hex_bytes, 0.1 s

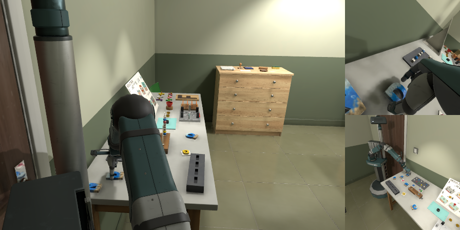R -245 610 939, -12 99 -2, -18 0 98, 37, tips 15 11 124, 15 83 126, 6 44 75. Base. Camera 635, 1 35 94, 100 -2 0

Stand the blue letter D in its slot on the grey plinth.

7F28048338008008009B8800800800800800800800800800800800800
